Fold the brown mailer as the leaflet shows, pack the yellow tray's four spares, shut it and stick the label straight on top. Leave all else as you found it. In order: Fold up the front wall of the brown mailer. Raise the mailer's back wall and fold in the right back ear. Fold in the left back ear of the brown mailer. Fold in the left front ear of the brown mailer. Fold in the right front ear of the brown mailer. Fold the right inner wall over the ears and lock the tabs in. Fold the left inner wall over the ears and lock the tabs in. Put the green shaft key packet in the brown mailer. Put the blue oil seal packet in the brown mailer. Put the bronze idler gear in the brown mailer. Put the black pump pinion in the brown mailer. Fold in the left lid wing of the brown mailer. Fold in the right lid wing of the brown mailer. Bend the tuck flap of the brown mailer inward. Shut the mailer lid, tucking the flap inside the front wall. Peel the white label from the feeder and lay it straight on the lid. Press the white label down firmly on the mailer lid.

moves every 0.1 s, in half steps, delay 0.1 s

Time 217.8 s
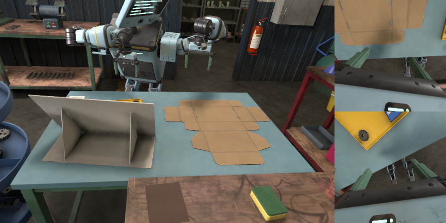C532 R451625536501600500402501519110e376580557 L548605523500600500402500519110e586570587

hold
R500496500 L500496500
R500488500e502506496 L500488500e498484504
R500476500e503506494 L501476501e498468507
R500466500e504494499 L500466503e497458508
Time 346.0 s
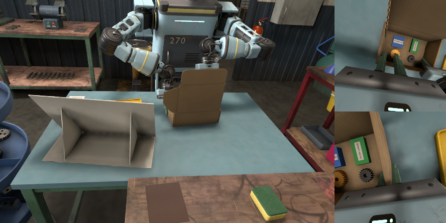C532 R512655484510591459403500477009e439569502 L560624500509592462403500477028e632576531

L535590500500500500500
L519596482492500497486e508538520
L508600479489500497500e494540514
L504596483493500498500e489540515
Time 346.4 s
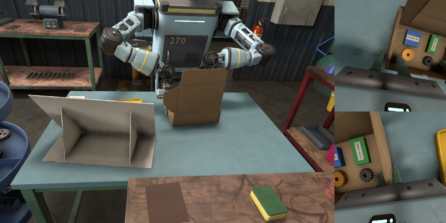C532 R512655484510591459403500477009e439569502 L567642502509592462403500477031e638585538

L502568493497500500500e491530511
L500534497
L500520500500500500480
hold
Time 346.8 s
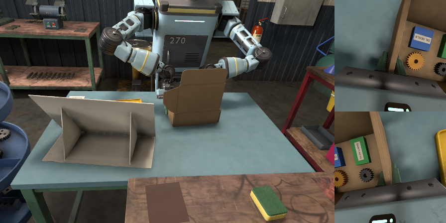C532 R512655484510591459403500477009e439569502 L567655500509591458403499477020e637590540

hold
hold
hold
hold
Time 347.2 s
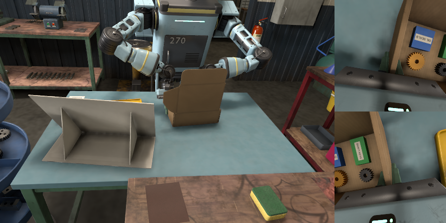C532 R512655484510591459403500477009e439569502 L568655500509591459403499477010e637590540

R500508500500500500521
R500490500
R499452501507502502500
R497410503517500504500e487432498
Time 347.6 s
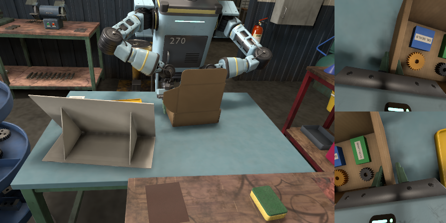C532 R512653485509591460403500477030e439569502 L568655500509591459403499477009e637590540

R496394504522500504500e486416499
R490398501522500504500
R464420487524496497500
R439442469526494487470
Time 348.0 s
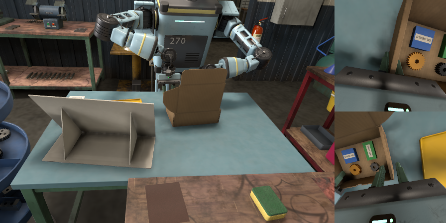C532 R510631486507596474403501477030e435554502 L568655500509591459403499477009e637590540

R427460453525496480500
R429470440524496478500
R442474425523496481500
R459474413522498485500
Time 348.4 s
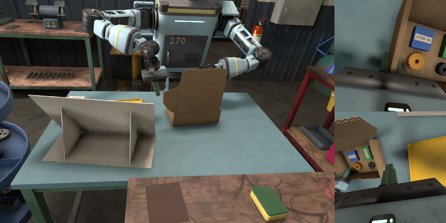C532 R497623476520598491404517476000e418550512 L568655500509591459403499477009e637590540

R475476404522498488500e531500477
R490482403517498489500e551502461
R521494408510498493500
R552510423
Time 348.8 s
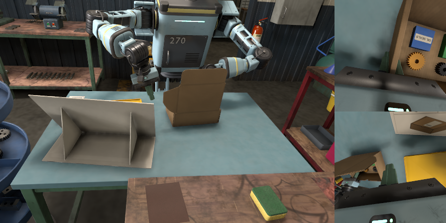C532 R492617454530595507407531478000e423551509 L568655500509591459403500477009e637590540

R581512461
R587512507
R545506543e499490501
R493502563497502500500e451482523
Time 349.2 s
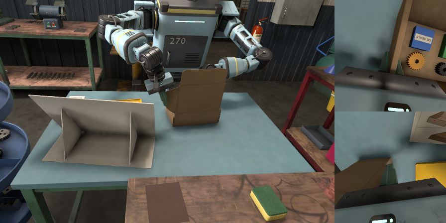C532 R509619450530595508408531478000e439554501 L568655500509591459403500477009e637590540

R474506572493502498500
R487512574487500498500
R511508568479500500500
R533504559473500503500
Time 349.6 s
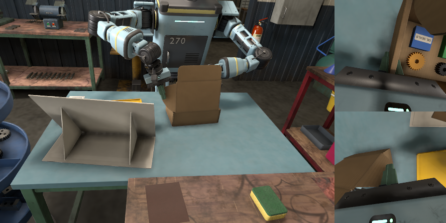C532 R505620465531595500408530476000e426551507 L568655500508591459402499479009e637590540

R549498545473502512500
R557492527472504517500e552468471
R562490508472506520500e577466462
R563490491472508520500e587472461
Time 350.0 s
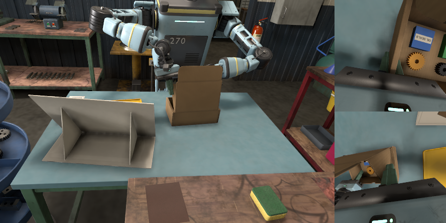C532 R515619474522595479405516473000e429547505 L568655500508591459402499479009e637590540

R566490475471508516500 L500520500
R567494460475506512500
R562500443484504506500
R550506436
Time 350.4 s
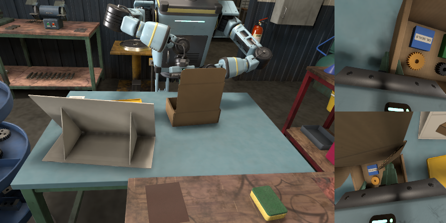C532 R529617469510591460403500477000e448543499 L568655500509591459403499478009e637590540

R527508456500500500500
R509504481
hold
hold
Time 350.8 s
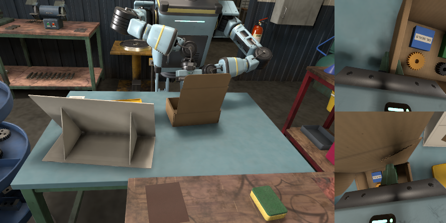C532 R534618462510591459403500477000e456545497 L568655500509591459403499477009e637590540

hold
R497502500
R484500515503500500500e487490504
R470498533e471486507
R464498544504500502500e466488510
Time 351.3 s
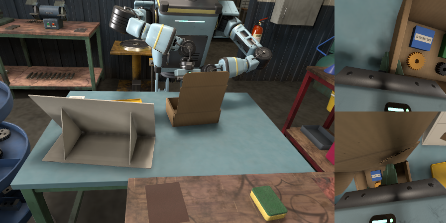C532 R533618464510591459403500477000e455544497 L568655500509591459403499477009e637590540

R465496548
R477484567
R488474584500498500540
R498458566497490503540e494466508
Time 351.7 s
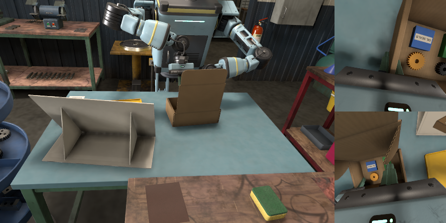C532 R525615478509592461403500477000e447541499 L568655500509591459403499478009e637590540

R504450537495478510540
R509444510497470514540
R510442493498466515533
R512438484499466517500
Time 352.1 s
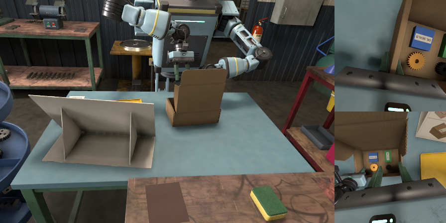C532 R526604486510591460408492460050e447533501 L568655500509591459403499478009e637590540

R512436481496466517500
R514436479496466517500e508460512
R512436478496466517500e509458513
R512438475498466515500
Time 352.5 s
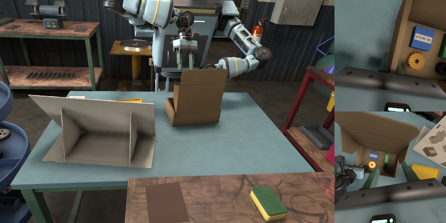C532 R529589482509591460423480439062e448525503 L568655500509591459403499478009e637590540

R514446474498464515500
R513454469495464515500
R511468468496466517500
R510478469496466517500
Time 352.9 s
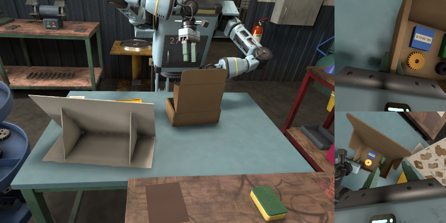C532 R532578477509591459445470422062e450519505 L568655500509591459403499478009e637590540

R507488472497464514500
R505494473497464514500
R506494471496466517500
R507498469496466517500
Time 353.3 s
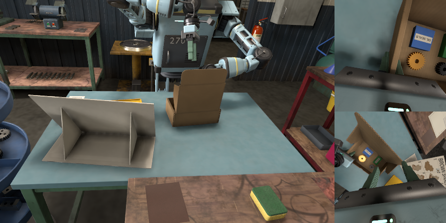C532 R534575472510591459468464412062e452519505 L568655500509591459403499478009e637590540

R506500468498466515500e509500498
R506502468497464514500
R506502468495464515500
R506504465496466517500
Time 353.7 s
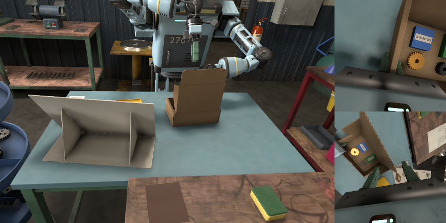C532 R535574465510591459497459409062e454520504 L568655500509591459403499478009e637590540

R506500468497468514500
R504502480500480508500
R500502492
hold
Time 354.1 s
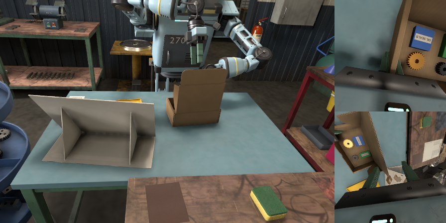C532 R537574460510591459521458412062e457522503 L568655500509591459403499478009e637590540

hold
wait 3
R499504496
hold
hold
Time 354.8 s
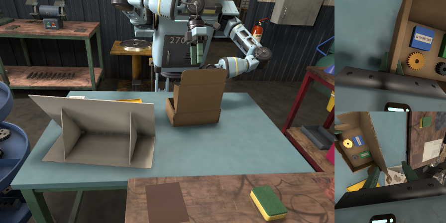C532 R537574460510591459520458412062e457522503 L568655500509591459403499478009e637590540

hold
R501528499
R501554499
R501566499e502524490
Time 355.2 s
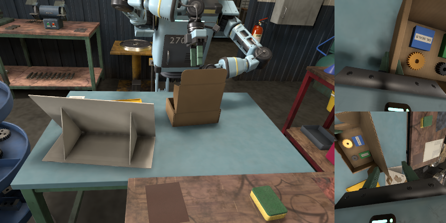C532 R537577460509591459520458412062e457523502 L568655500509591459403499478009e637590540

R501564499e499520493
R500564500e500524492
R500560500500498500460e500526492
R498542507500498500460
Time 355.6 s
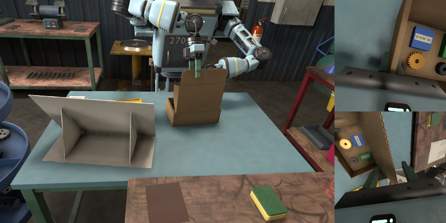C532 R537591460509591459520458412062e457528500 L568655500509591459403499478009e637590540

R498518513500500500460
R495506515500500500462
R497506514
R497502506
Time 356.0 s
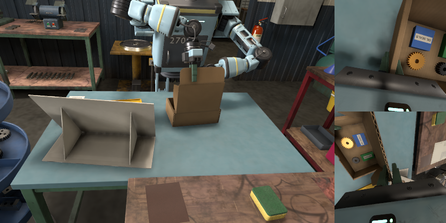C532 R536597464510591460521458412005e456530500 L568655500509591459403499478009e637590540

R500500497496500498500
R502500487483502496500
R502502482472502493500
R504504480465500491500
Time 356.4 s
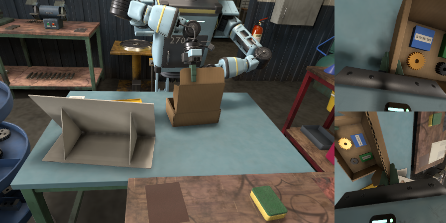C532 R536597463511588453520452415002e456530500 L568655500509591459403499477009e637590540

R504506478462500491500e501504499
R504508478464500493500e503506497
R505508479465500491500e506516495
R504510480465500491500
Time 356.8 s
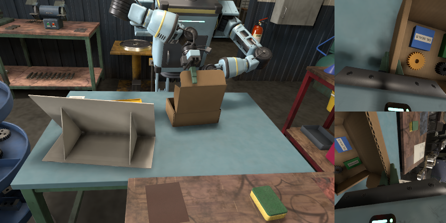C532 R537598459516571432517430431002e455531499 L568655500509591459403499477009e637590540

R505512479465500491500
R505514479468500491500
R505516479468500491500
R505518479468502491500e517538489
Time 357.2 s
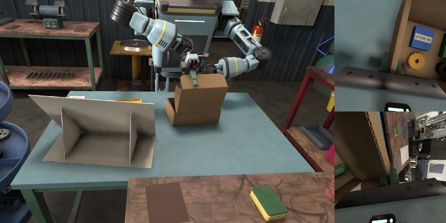C532 R538599456520550416512413451002e457537498 L568655500509591459403499477009e637590540

R504520480468502491500e520538490
R504522480469502493500e522542491
R504522480472502493500e523544493
R502518487485502495500
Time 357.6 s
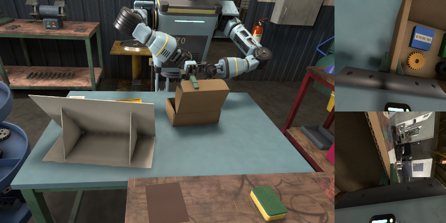C532 R539601452523525406506403476003e461545496 L568655500509591459403499477009e637590540

R500514497501502499500
R498506510520502504500
R495500521534502507500
R493498528539502507500
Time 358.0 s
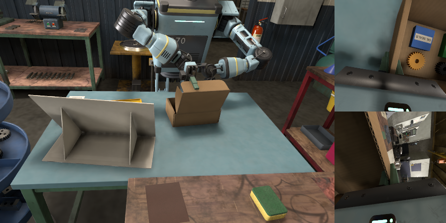C532 R539601452522527406507404474003e462547496 L568655500509591459403499477009e637590540

R493496528541502509500e478458509
R493496528541500509500e483456511
R493494528539500507537e487458512 L500518500500500497521
R495492524529500506500 L500508500
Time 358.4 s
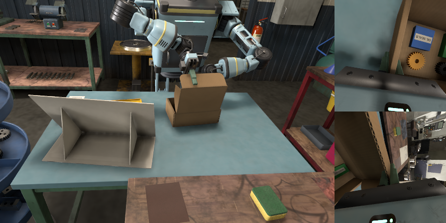C532 R537599459519555418513416447003e457537498 L568655500509591459403499477009e637590540

R495484521518500502540 L500490500500500500525
R490464536513500502536 L498452504504500504500
R488440555510500502500 L498412507510502508500e520454492
R490434545514500503500 L501404510515504513500e530446497
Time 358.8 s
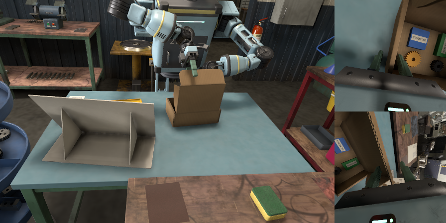C532 R535592466518566427515425436059e454531500 L567648501506592462402497478040e638588540

R495442521522502507500 L504418504516504518500e536454507
R502454490529502508500 L510452493516504526500
R508462471534500507500 L513484485516504532500
R513478461535500509500 L519504482515504535500
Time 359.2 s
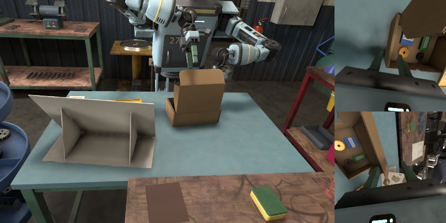C532 R534580469514578439518438424059e451521504 L569634501490596472403484480040e646579542

R520492460535500509500 L518506481514506536500
R529514460536500507500 L519508480513506535500
R536532459535500506500 L519510480514504533500
R539544459534500507500 L518524481511504530500
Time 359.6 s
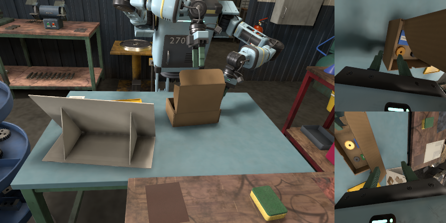C532 R540579460509592462521461410059e459522502 L573635497464592483410462481040e654580551

R537544461531500507500 L513538485509504524500
R524528476520500504500 L509538492
L503528497501500504500
R497500500500500500500
